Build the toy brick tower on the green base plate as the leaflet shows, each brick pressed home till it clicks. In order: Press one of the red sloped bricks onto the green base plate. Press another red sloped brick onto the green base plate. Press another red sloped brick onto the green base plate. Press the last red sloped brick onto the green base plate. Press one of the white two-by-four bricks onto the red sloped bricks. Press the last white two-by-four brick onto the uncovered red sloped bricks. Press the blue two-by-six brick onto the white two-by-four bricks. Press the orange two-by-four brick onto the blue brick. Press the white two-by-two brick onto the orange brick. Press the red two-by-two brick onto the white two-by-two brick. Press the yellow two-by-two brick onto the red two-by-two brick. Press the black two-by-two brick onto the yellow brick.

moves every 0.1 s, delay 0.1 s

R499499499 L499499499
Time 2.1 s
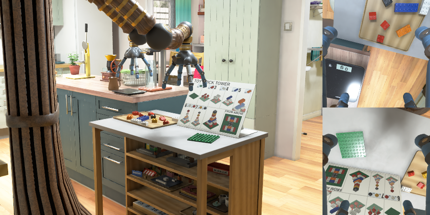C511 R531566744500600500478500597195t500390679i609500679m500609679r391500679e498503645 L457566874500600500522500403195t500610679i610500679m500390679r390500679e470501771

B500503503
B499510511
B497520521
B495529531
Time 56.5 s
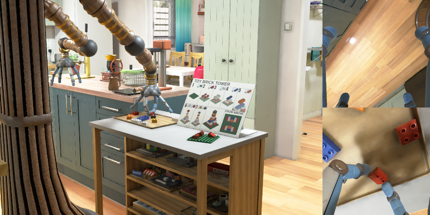C511 R484626861500600500548500588041t500470679i646500658m500530679r354500658e465516765 L330586938500600500564500423195t500610679i610500679m500390679r390500679e388521851

hold
hold
R500499498t500503500m500497500
Rt500505500m500495500
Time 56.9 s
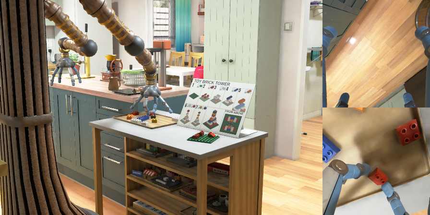C511 R484626861500600500548500588040t500470679i646500658m500530679r354500658e465516765 L330586938500600500564500423195t500610679i610500679m500390679r390500679e388521851

Rt500505500m500495500
Rt500505500m500494500
Rt500505500m500494500
Rt500502499m500497499
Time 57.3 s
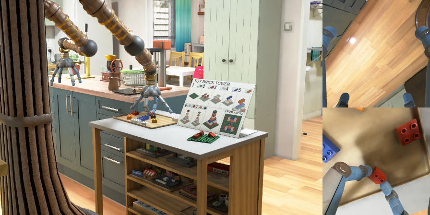C511 R484625861500600500548500588029t500476680i646500658m500524680r354500658e465516765 L330586938500600500564500423195t500610679i610500679m500390679r390500679e388521851

Rt500508495i498500502m500488493r504500503
Rt500513492i494500505m500480488r508500506
Rt500514492i491500508m500480488r508500506
Rt500516492i491500507m500477487r508500506
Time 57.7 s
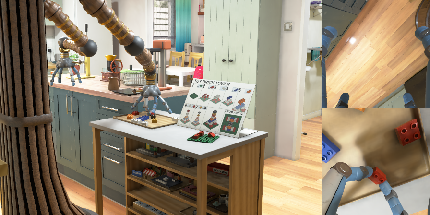C511 R484626861500600500548500588026t500477678i639500663m500523678r362500663e465516765 L330586938500600500564500423195t500610679i610500679m500390679r390500679e388521851

Rt500516491i492500506m500477486r508500506
Ri492500506m500476486r508500505
R499497498t500516491i492500505r508500505
R499491498i492500505r508500505e504494503
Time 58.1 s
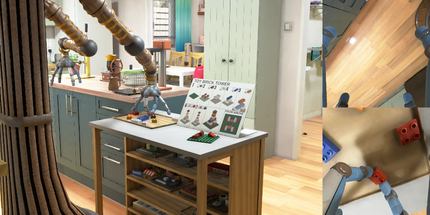C511 R484625861500600500548500588025t500477678i631500670m500522678r370500669e465516765 L330586938500600500564500423195t500610679i610500679m500390679r390500679e388521851

R500484496i496500502r508500504
R504477484i495500503r508500504
R506473471i495500503r507500504
R508479458e515520453
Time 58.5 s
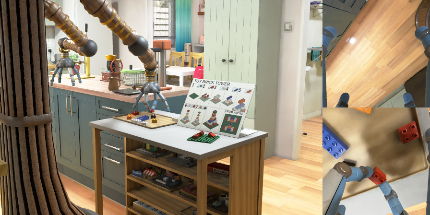C511 R485616855501600500548499588025t500477678i624500674m500522678r379500674e473517754 L330586938500600500564500423195t500610679i610500679m500390679r390500679e388521851

R510487448i497500502r504500503e504529448
R511494443r504500502
R512497442
R511500441i501500499
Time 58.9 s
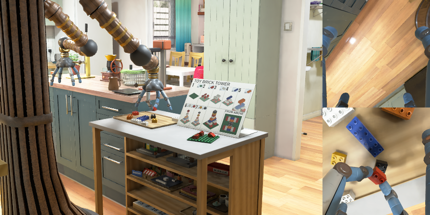C511 R490612832500600501548499588025t500477678i621500675m500522678r384500677e474529728 L330585937500600500564500423195t500610679i610500679m500390679r390500679e388521852

R511501442e498514451
R512501443
R513501444i498500501e483518458
R514501445e478518461
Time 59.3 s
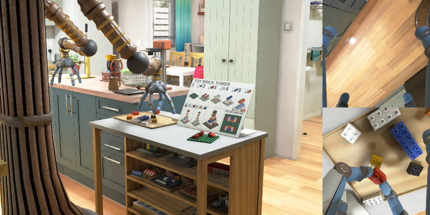C511 R495613805500600501548499588025t500477678i622500675m500522678r384500677e470537705 L330586938500600500564500423195t500610679i610500679m500390679r390500679e388521852

R516501444
R519500443
R522501442
R526501442e497496463
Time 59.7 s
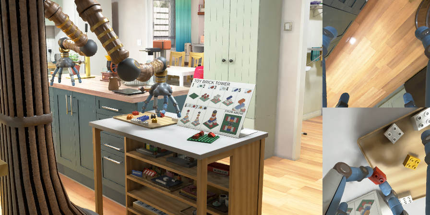C511 R503613784500600501548499588025t500477678i620500676m500522678r384500677e461541687 L330586938500600500564500423195t500610679i610500679m500390679r390500679e388521852

R529500443499499500500
R532500445
R534500447
R536500449
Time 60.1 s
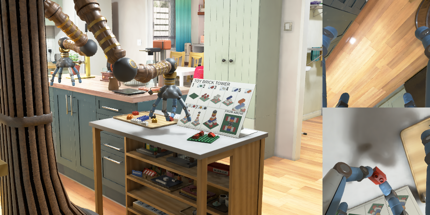C511 R517613760500600501547499588025t500477678i620500676m500522678r384500677e460538671 L330585937500600500564500423195t500610679i610500679m500390679r390500679e388521852

R538500451
R540499452499500500500
R540499453
R540499454
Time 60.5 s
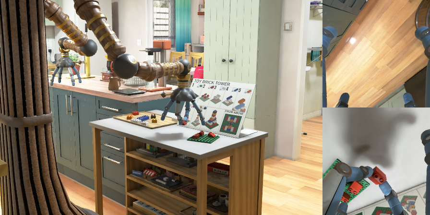C511 R536613737500600500547500588025t500477678i620500676m500522678r384500677e463533663 L330585937500600500564500423195t500610679i610500679m500390679r390500679e388521852

R540500454
R540501455
R537503457
R533506462
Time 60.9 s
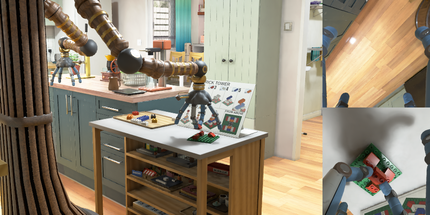C511 R552614720499600500547500588025t500477678i620500676m500522678r384500677e468527659 L330585937500600500564500423195t500610679i610500679m500390679r390500679e388521852

R522509474
R510511487
R502507496
hold
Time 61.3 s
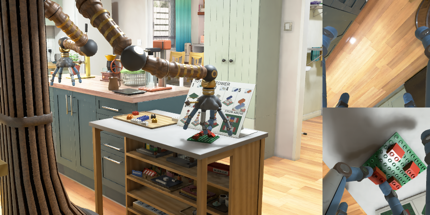C511 R558618712500600500547500588025t500477678i620500676m500522678r384500677e471526659 L330585937500600500564500423195t500610679i610500679m500390679r390500679e388521852

hold
hold
hold
hold
R499499501500499500500
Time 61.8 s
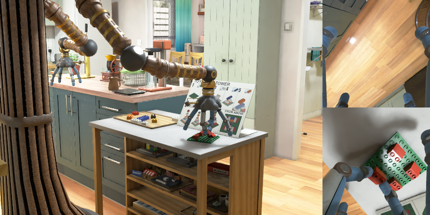C511 R558618712500600500547500588025t500477678i620500676m500522678r384500677e470526659 L330585937500600500564500423195t500610679i610500679m500390679r390500679e388521852

R498499502
hold
hold
hold
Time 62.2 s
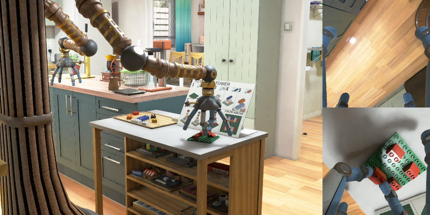C511 R558618713500600500546500589025t500477678i620500676m500522678r384500677e470526659 L330585937500600500564500423195t500610679i610500679m500390679r390500679e388521852

R498504499
R497508499e503499503
R498510500
R499510499
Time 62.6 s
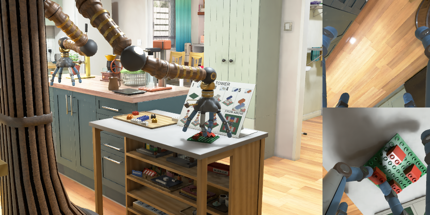C511 R558622713500600500546500589025t500477678i620500676m500522678r384500677e471526660 L330585937500600500564500423195t500610679i610500679m500390679r390500679e388521852

R498508500
R499504500
R499504500
R499505499
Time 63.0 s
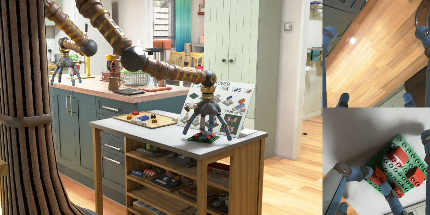C511 R558625713500600500546500589025t500478678i620500676m500522678r384500677e471527661 L330585937500600500564500423195t500610679i610500679m500390679r390500679e388521852

R498505500
R498507500
R499509500t500516491i499500500m501477487
R499509500m500476486
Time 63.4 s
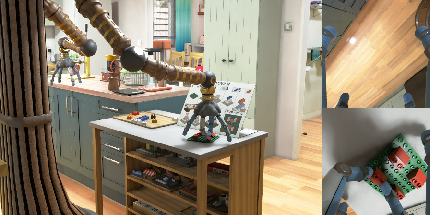C511 R558626713500600500546500589025t500478677i620500676m500523678r384500677e471527662 L330585937500600500564500423195t500610679i610500679m500390679r390500679e388521852

hold
R499509499i498500501
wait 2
R499504500t500508496m500487494
R498500500t500501500i501500499m500499500
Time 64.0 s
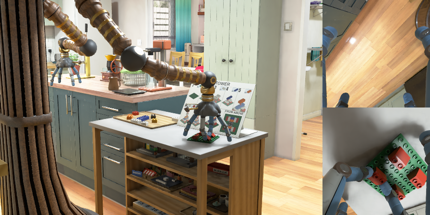C511 R558626713500600500547500588025t500478677i617500677m500523678r384500677e471527662 L330586938500600500564500423195t500610679i610500679m500390679r390500679e388521852

R498500499t500499500m500501500
Rt500499500m500502500
Rt500498500m500502500
Rt500497500i501500500m500503500
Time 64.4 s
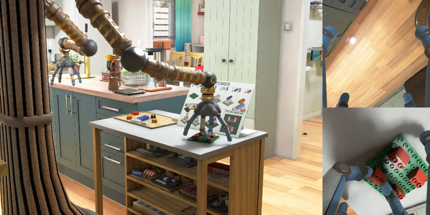C511 R558625713500600500546500589029t500476678i618500676m500525678r384500677e470527661 L330585937500600500564500423195t500610679i610500679m500390679r390500679e388521852

Rt500496500m500504500
R499499500t500496500
R499493500
R498486500t500499500
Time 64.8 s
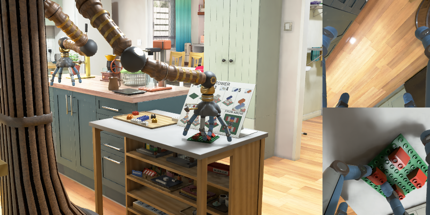C511 R558625713500600500546500589036t500472677i619500676m500528678r384500677e470527661 L330585937500600500564500423195t500610679i610500679m500390679r390500679e388521852

R496482501t500499501i513500493m500502501r486500492
R495483503t500499501i517500490r480500489
R496489502t500498501i520500486r480500488
Ri515500488r483500488
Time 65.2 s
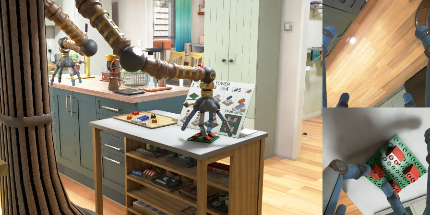C511 R556619713500600500546500589039t500471678i632500669m500530678r370500669e469527659 L330585937500600500564500423195t500610679i610500679m500390679r390500679e388521852

R499499500i511500491r488500491
Rm500501500
Rt500502500i504500497m500498500r495500496
Rt500504500m500496500
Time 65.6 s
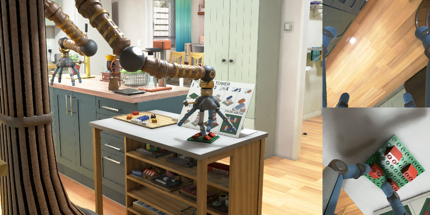C511 R556618713500600500546500589039t500471679i646500657m500529679r355500658e469526659 L330585937500600500564500423195t500610679i610500679m500390679r390500679e388521852

Rt500504500
Rt500504500m500496500
Rt500504500m500496500
Rt500504500m500496500
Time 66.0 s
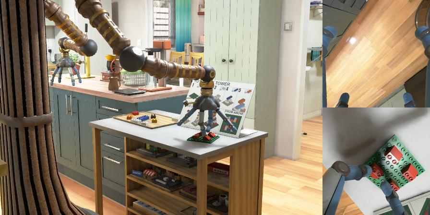C511 R556618713500600500546500589029t500476679i646500657m500525679r354500657e469526659 L330585937500600500564500423195t500610679i610500679m500390679r390500679e388521852

Rt500504500m500495500
Rt500504500m500495500
Rt500504500m500495500
Rt500504500m500495500
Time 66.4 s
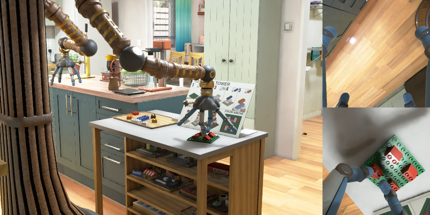C511 R556618713500600500546500589020t500480679i646500657m500520679r354500657e469526659 L330585937500600500564500423195t500610679i610500679m500390679r390500679e388521852

Rt500504500m500495500
Rt500504500m500495500
Rt500505500m500495500
Rt500505500m500494500
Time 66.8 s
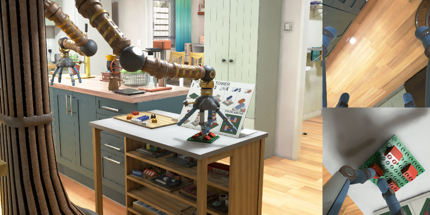C511 R556618713500600500546500589008t500486679i646500657m500514679r354500657e469526659 L330585937500600500564500423195t500610679i610500679m500390679r390500679e388521852

Rt500505500m500494500
Rt500505500m500494499
Rt500505500m500494499
Rt500501500m500498499
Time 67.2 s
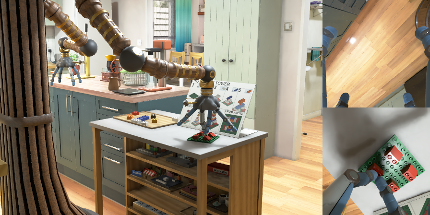C511 R556618713500600500546500589000t500491679i646500657m500509679r354500657e469526659 L330585937500600500564500423195t500610679i610500679m500390679r390500679e388521852

Rt500505497i498500502m500491495r503500502
Rt500507496i492500507m500488494r507500506
Rt500504498i491500508m500494497r508500506
Rr508500506
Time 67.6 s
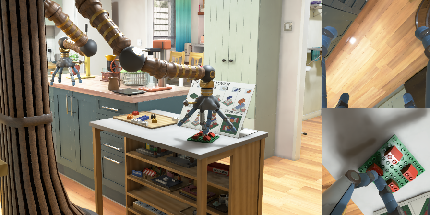C511 R556618713500600500546500589000t500492679i641500662m500507679r359500662e469526659 L330585937500600500564500423195t500610679i610500679m500390679r390500679e388521852

Rr508500506
R499501500i499500500r506500504
R499504500t500503498r505500503
R498505500i499500500m500495497
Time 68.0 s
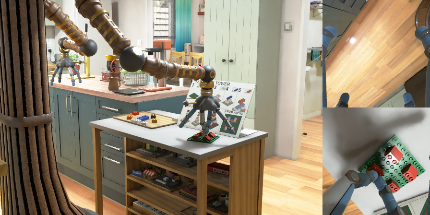C511 R556619713500600500546500589000t500491679i636500665m500507679r368500668e469527659 L330585937500600500564500423195t500610679i610500679m500390679r390500679e388521852

R498506500i495500503e504499502
R499507500t500503498
R499508500t500505497i497500502m500492495r498500500
R499509500t500512493i498500502m500482489r500500501
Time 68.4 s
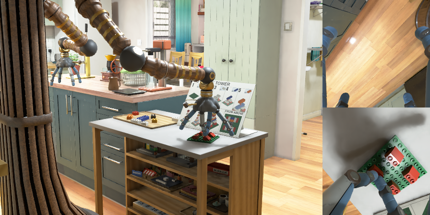C511 R556621713500600500546500589000t500492678i632500668m500507678r368500668e470526659 L329585937500600500564500423195t500610679i610500679m500390679r390500679e388521852

Rt500518489i494500504m500474482r506500504
Ri492500505m500474482r506500504
Ri492500505r507500504
R499507500i494500504m500475483r506500503
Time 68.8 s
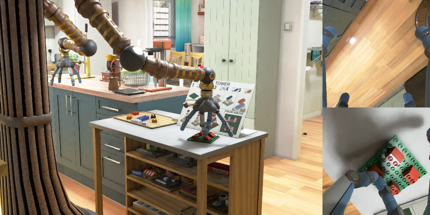C511 R556621713500600500546500589000t500493678i625500673m500506678r374500672e470526660 L330586937500600500564500423195t500610679i610500679m500390679r390500679e388521852

R499503500t500508493i502500499m500485489r499500499
R499498500t500489501i514500490m500506497r486500491
R499490500t500483501i516500489m500522503r484500489
R497481501t500482502i516500489m500523504r484500489
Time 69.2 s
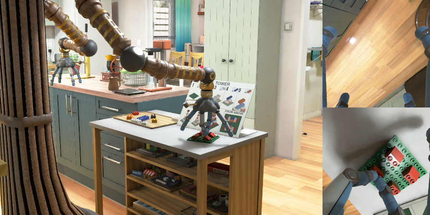C511 R556619714500600500546500589006t500484678i634500667m500510676r365500667e470526659 L330585937500600500564500423195t500610679i610500679m500390679r390500679e388521852

R488474510500501500500t500488501i511500491m500518503r489500491
R477472521500502500500t500494500i507500494
R465480533500502500500e491508503
R457490542500503500500e489512508
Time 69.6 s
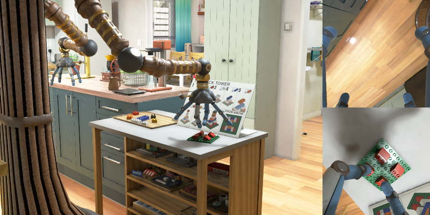C511 R545609724501600500549500587036t500472679i645500658m500528679r355500658e466528657 L330585937500600500564500423195t500610679i610500679m500390679r390500679e388521852

R454496546500504500500
R454499546500504501500
R454500545500503501500
R455500545500503501500e491515521
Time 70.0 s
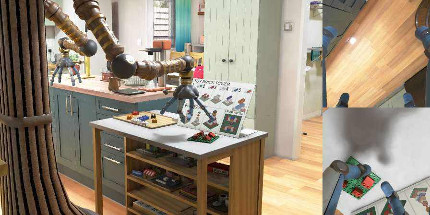C511 R528608742501600500553500585037t500472679i645500658m500528679r354500658e459536663 L330585937500600500564500423195t500610679i610500679m500390679r390500679e388521852

R454500545500503501500e492513522
R455499544500503500500e491514525
R455499545500504500500e490514527
R454500545500504501500e490513529
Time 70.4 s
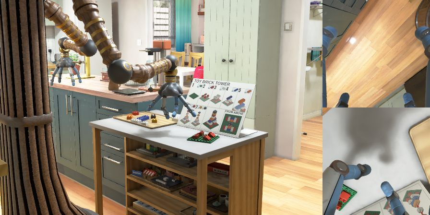C511 R506608765501600500559500581037t500472679i645500658m500528679r354500658e454543673 L330585937500600500564500423195t500610679i610500679m500390679r390500679e388521852

R454500544500503501500e490512530
R455500544500503500500e490511530
R455500544501503500500e490510532
R455500544501503500500e490509533
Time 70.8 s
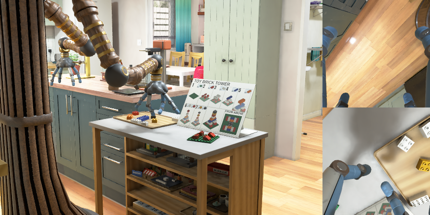C511 R487608785500600500563500578037t500472679i645500658m500528679r354500658e449548686 L330585938500600500564500423195t500610679i610500679m500390679r390500679e388521852

R455501544501504500500e491508534
R456504543501504500500e492506534
R460510539500503500500
R466515533501503500500
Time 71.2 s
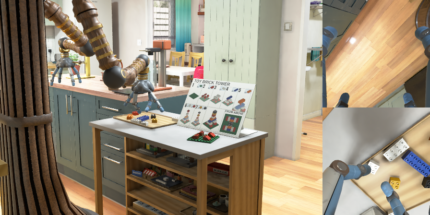C511 R468612803500600499567501574037t500472679i645500658m500528679r354500658e445551701 L330586938500600500564500423195t500610679i610500679m500390679r390500679e388521852

R478516520501502500500
R492515507501501500500
R499509500
hold
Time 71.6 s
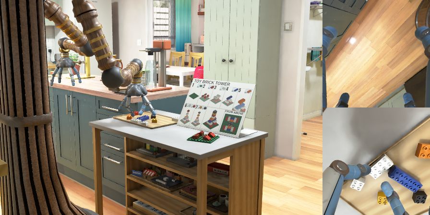C511 R464617807500600499568501573037t500472679i646500658m500528679r354500658e443551706 L330586938500600500564500423195t500610679i610500679m500390679r390500679e388521851

hold
hold
hold
hold
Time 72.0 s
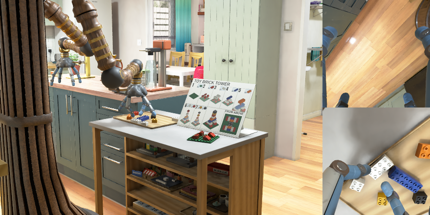C511 R464617807500600500568500573037t500472679i646500658m500528679r354500658e443551705 L330586938500600500564500423195t500610679i610500679m500390679r390500679e388521852

R501500497
hold
hold
hold
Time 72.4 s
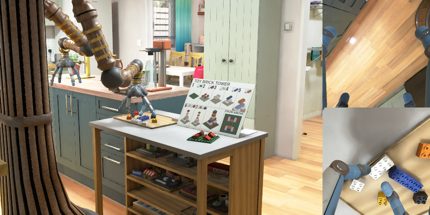C511 R465617807500600500568500573037t500472679i646500658m500528679r354500658e442552705 L330586938500600500564500423195t500610679i610500679m500390679r390500679e388521852

R500505498
R500510498
R500514499
R500515499e501500501
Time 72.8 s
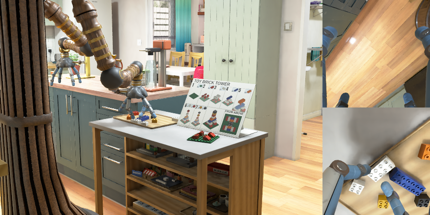C511 R465622807500600499568501573037t500472679i646500658m500528679r354500658e442552705 L330586938500600500564500423195t500610679i610500679m500390679r390500679e388521852

R500513498e502499500
R500509498
R498504500
R495500503
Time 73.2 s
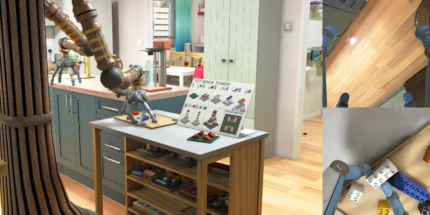C511 R464625807500600499568501573037t500472679i646500658m500528679r354500658e441552706 L330586938500600500564500423195t500610679i610500679m500390679r390500679e388521852

R495499504
R495499503
hold
R499500499
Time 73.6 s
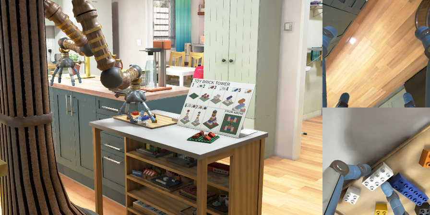C511 R462625809500600499568500573037t500472679i646500658m500528679r354500658e441552707 L330586938500600500564500423195t500610679i610500679m500390679r390500679e388521852

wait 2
Rt500502500m500498500
Rt500505500m500496500
Rm500496500
Rt500505500m500495500
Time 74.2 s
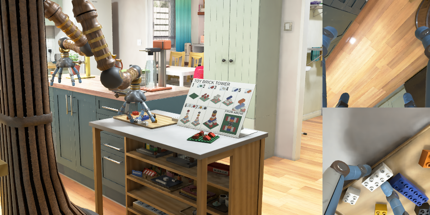C511 R462625809500600500568500573032t500475679i646500658m500526679r354500658e441552707 L330586938500600500564500423195t500610679i610500679m500390679r390500679e388521852

Rt500502500m500495500
Rt500506497i498500502m500491495r502500502
Rt500513493i493500506m500481489r507500506
Rt500517490m500476485
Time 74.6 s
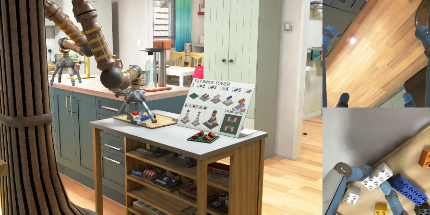C511 R463625809500600500568500573027t500477679i644500659m500523678r356500659e441552707 L330586938500600500564500423195t500610679i610500679m500390679r390500679e388521852

Rt500516491i492500506m500478487r508500506
Rt500517490i492500506m500477486r508500506
Ri492500506m500475485r508500506
Rt500517490i492500505r508500505
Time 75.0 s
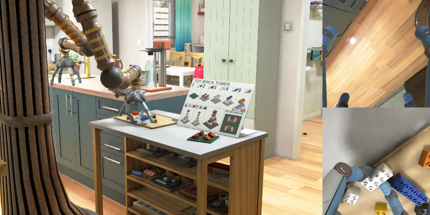C511 R462625809500600500568500573025t500478678i635500666m500523678r365500666e441552707 L330586938500600500564500423195t500610679i610500679m500390679r390500679e388521852

R500498499i492500505r508500505
R500492499i492500505r508500505
R501483497i492500505r508500505
R507471491i491500505r508500504
